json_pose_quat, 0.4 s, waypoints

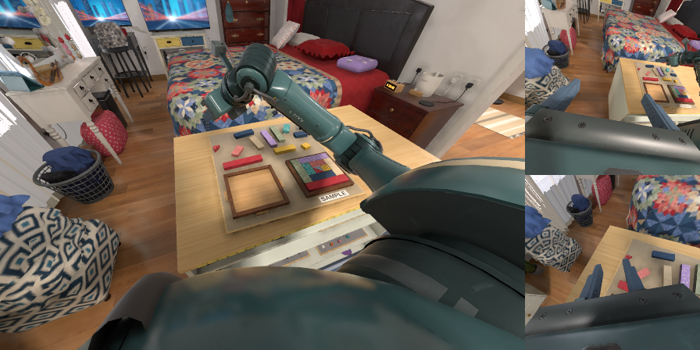R 557 -150 1036, 74 25 -63, 38 -92 9, 36. L 223 295 1209, 85 -29 -45, -33 -94 -1, 110. Base. Head -30 46. Camera 99 -40 1259, 60 -35 -72, -50 -87 0
{"right": {"position": [0.557, -0.150, 1.036], "rotation": [0.046, -0.880, -0.196, -0.430], "gripper": 0.036}, "left": {"position": [0.223, 0.295, 1.209], "rotation": [0.084, 0.838, -0.143, 0.520], "gripper": 0.110}, "base": [0.000, 0.000, 0.000], "head": [-0.521, 0.800]}

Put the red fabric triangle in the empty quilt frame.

{"right": {"position": [0.616, -0.151, 0.991], "rotation": [-0.038, -0.913, 0.004, -0.407]}, "head": [-0.520, 0.800]}
